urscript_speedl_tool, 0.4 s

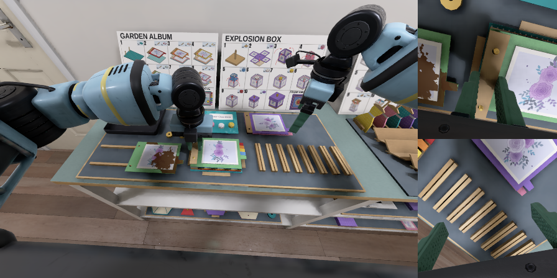R 269 287 319, 0 100 1, 54 0 84, 107. L -45 378 276, 0 100 0, 100 0 -5, 21. Base. Head 3 51. Camera 440, 0 78 63, 100 0 0

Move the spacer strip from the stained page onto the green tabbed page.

speedl(in_tool([0.000, 0.000, 0.000, 0.00, 0.00, 0.00]), a=5) # right
rq_move(7) # right
speedl(in_tool([0.000, 0.000, 0.000, 0.00, 0.00, 0.00]), a=5) # left
rq_move(226) # left
set_base([0.000, 0.000, 0.000])
set_head([0.00, 0.00])
